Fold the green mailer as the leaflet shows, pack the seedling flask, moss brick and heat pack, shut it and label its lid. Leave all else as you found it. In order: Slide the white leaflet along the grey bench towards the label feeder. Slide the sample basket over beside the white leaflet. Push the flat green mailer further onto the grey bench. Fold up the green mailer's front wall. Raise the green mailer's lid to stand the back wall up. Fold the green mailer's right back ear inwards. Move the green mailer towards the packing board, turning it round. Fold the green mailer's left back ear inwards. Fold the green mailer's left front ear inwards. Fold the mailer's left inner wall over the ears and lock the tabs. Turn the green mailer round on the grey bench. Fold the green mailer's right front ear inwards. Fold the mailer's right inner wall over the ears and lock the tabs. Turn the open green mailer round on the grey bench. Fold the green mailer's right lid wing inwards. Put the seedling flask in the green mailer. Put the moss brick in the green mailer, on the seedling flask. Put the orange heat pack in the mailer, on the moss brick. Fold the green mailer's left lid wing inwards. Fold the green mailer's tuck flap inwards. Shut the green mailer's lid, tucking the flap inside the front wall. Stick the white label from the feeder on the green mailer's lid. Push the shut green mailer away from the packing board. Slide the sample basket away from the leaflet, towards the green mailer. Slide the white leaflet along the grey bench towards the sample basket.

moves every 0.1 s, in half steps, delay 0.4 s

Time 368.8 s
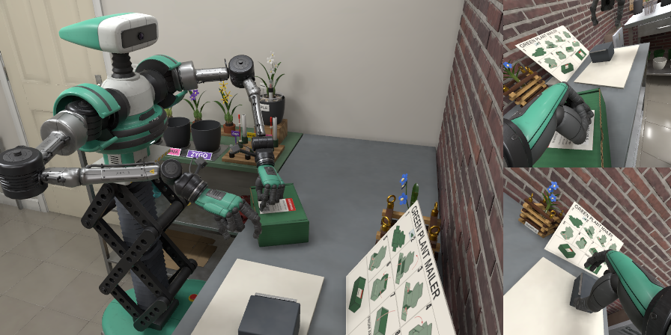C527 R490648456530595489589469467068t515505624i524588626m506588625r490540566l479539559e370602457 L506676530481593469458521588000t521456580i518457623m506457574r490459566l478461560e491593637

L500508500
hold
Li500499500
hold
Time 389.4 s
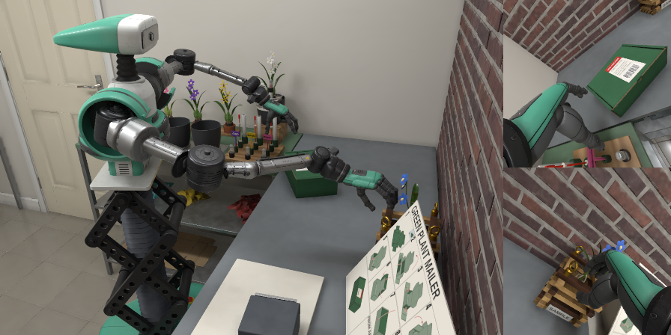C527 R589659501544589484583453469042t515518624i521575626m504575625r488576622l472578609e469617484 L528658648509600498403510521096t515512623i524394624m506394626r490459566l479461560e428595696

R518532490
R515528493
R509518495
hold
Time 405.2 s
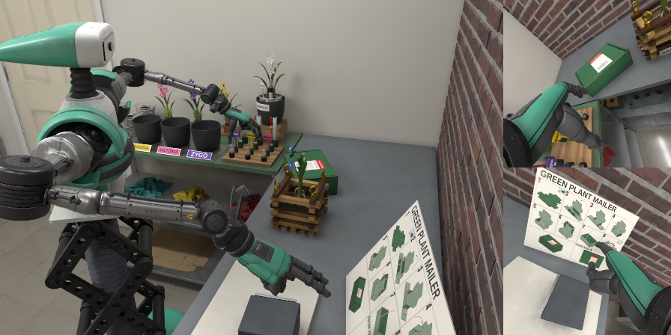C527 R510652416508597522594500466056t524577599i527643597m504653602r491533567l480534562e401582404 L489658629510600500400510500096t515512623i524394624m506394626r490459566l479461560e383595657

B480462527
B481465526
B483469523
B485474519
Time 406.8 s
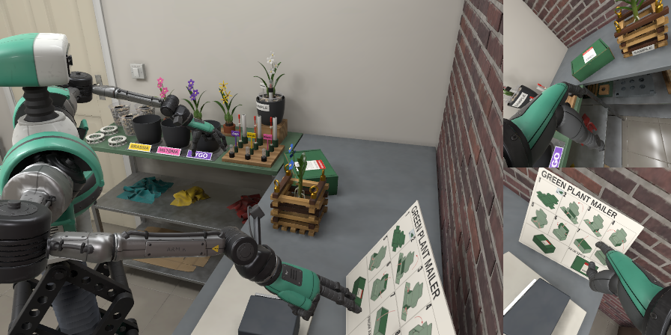C527 R520652401503597523599500484057t524577599i527643597m504653602r491533567l480534562e416582366 L457658606509600502402510480096t515512623i524394624m506394626r490459566l479461560e347595610

R499512454503498500500
R499524408507496499500
R500532376509496498500
R500532376509496498500
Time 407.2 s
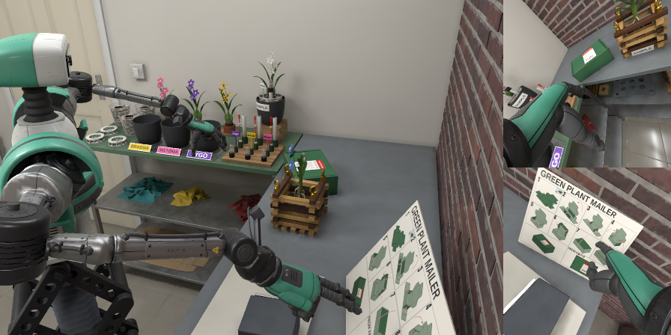C527 R520652401503597524599500484056t524577599i527643597m504653602r491533567l480534562e416582366 L457658605509600502402510480096t515512623i524394624m506394626r490459566l479461560e347595610

R501534381509496498500
R507534391506496498500
R527538416504496499500
R550542444
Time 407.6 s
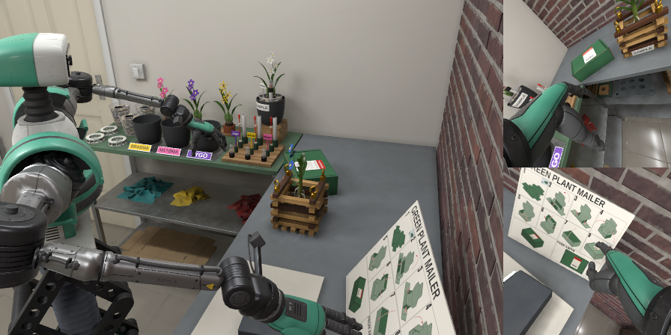C527 R520657384503596529599501487057t524577599i527643597m504653602r491533567l480534562e415583365 L457658606509600502402510480096t515512623i524394624m506394626r490459566l479461560e347595610

R566542470
R571540483
R573538492
R567536494
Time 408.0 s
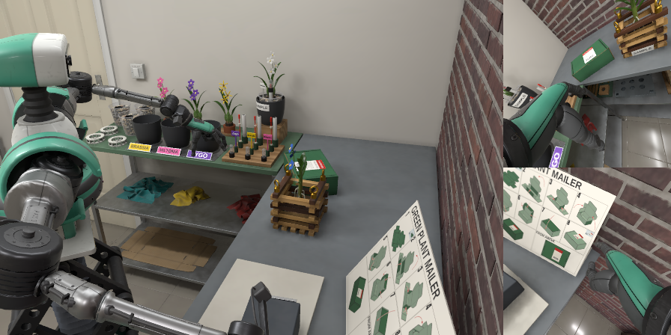C527 R523664364503594534600500490057t524577599i527643597m504653602r491533567l480534562e418592365 L457658606509600502402510480096t515512623i524394624m506394626r490459566l479461560e347595610

R544524497
hold
hold
hold
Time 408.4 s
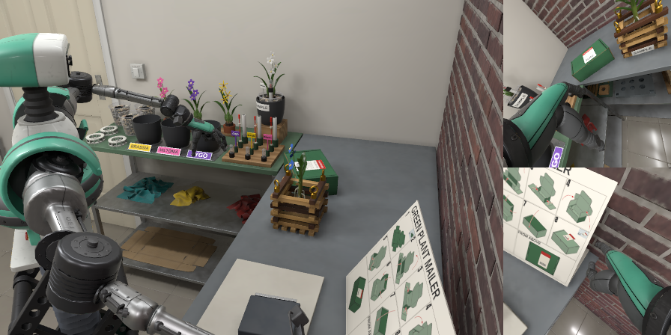C527 R538672361503594534600500491057t524577599i527643597m504653602r491533567l480534562e435602372 L457658606509600502402510480096t515512623i524394624m506394626r490459566l479461560e347595610

hold
R508500519
R516500541
R521498560500498500500
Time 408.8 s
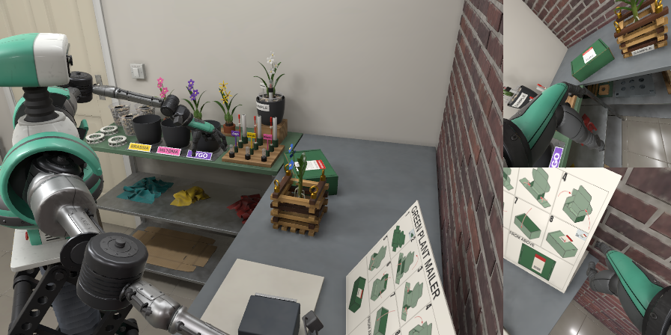C527 R542674360503594534600500490057t524577599i527643597m504653602r491533567l480534562e443607378 L457658606509600502402510480096t515512623i524394624m506394626r490459566l479461560e347595610

R519496567502496499500
R521498573
R521498573500496500500i501500500
R522498575500496500500
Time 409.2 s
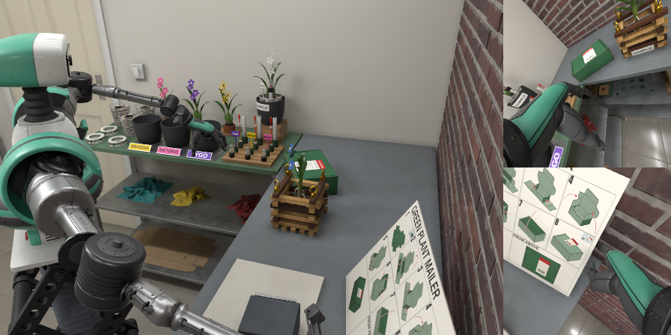C527 R543674366503594534600500490057t524577599i527643597m504653602r491533567l480534562e443606378 L457658606509600502402510480096t515512623i524394624m506394626r490459566l479461560e347595610

R521500573i502500500
R520500574500496500500
R520498574
R521498573500496500500e520496518
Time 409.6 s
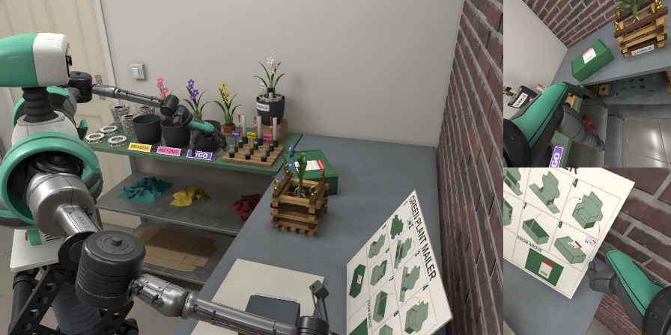C527 R547674380502594534600500493057t524577599i526643597m504653602r491533567l480534562e443606378 L457658605509600502402510480096t515512623i524394624m506394626r490459566l479461560e347595610

R521498573i500500501
R521498573499496498500i499500501
R520502572500496500500i498499501
R519500567500496500500i498502497
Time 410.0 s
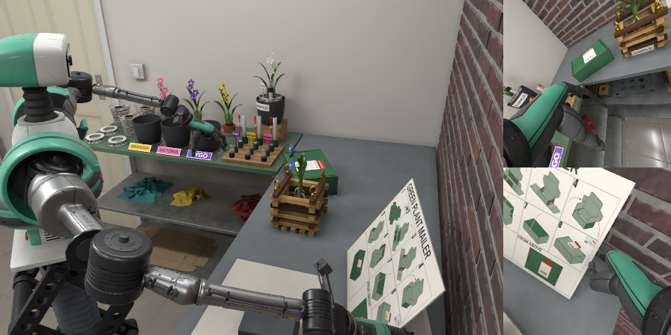C527 R551674394501594534600501495057t524577599i528644597m504653602r491533567l480534562e445606380 L457658606509600502402510480096t515512623i524394624m506394626r490459566l479461560e347595610

R517498559500496500500i499505493
R509498536i501505493
Ri503505493
Ri504505493
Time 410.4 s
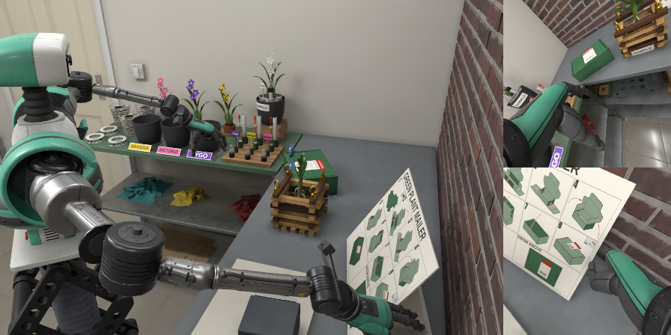C527 R555674409501594534600500497056t524577599i526642599m504653602r491533567l480534562e450606384 L457658606509600502402510480096t515512623i524394624m506394626r490459566l479461560e347595610

Ri505504493
Ri504504493
R500500500i500500499
R501500504i497501498
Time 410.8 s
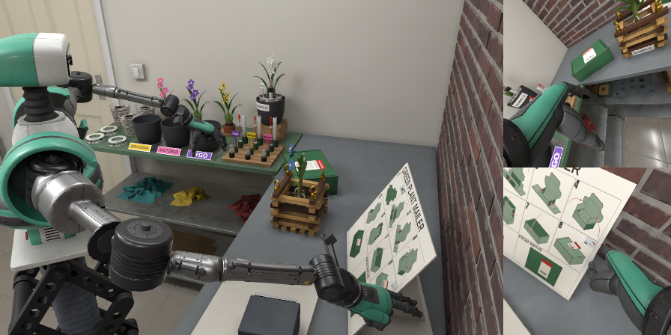C527 R557674415500594534600500498058t524577599i526646594m504653602r491533567l480534562e452606387 L458658606509600502402509480096t515512623i524394624m506394626r490459566l479461560e347595610

R506500529i496501499
R510500559500498500500i498500500
R512500578500496500500i500501498
R513498580500496500500i502500499
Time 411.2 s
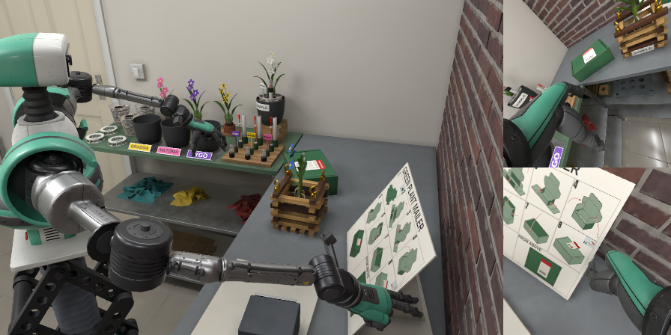C527 R557674415500594534600500498059t524577599i529648592m504653602r491533567l480534562e452606387 L457658606509600502402510480096t515512623i524394624m506394626r490459566l479461560e347595610

R514498577500496500500i503497503e525494534
R514498577i503492509
R514498577499496498500i502489513
R512500578i501491510
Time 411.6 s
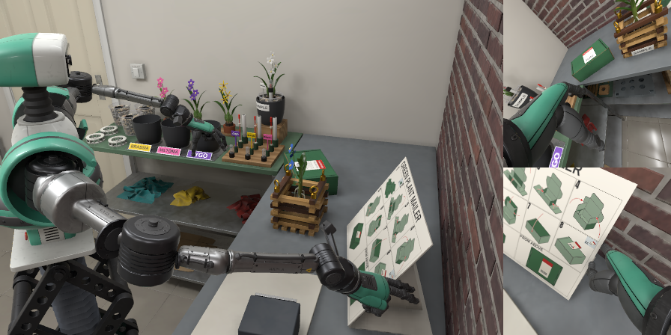C527 R559674426500594534600500500059t524577599i526648591m504653602r491533567l480534562e455606390 L457658606509600502402510480096t515512623i524394624m506394626r490459566l479461560e347595610

R512500578500496500500i499494507
R514500577i498502499
R512500568500496500500i496509491
R508500558i496509489
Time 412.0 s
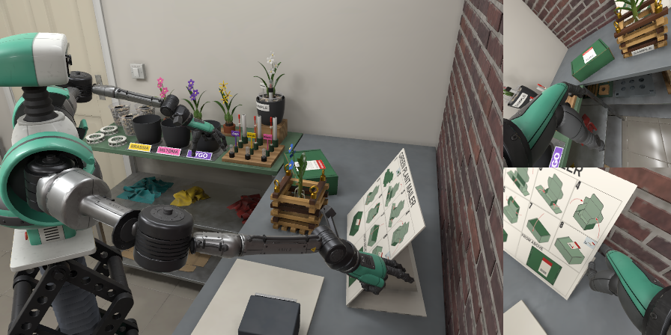C527 R561674440499594534600500501055t524577599i528641599m504653602r491533567l480534562e460606397 L457658606509600502402510480096t515512623i524394624m506394626r490459566l479461560e347595610

R504498533i497505493
R502498512i501505493
Ri505505493
Ri509505493
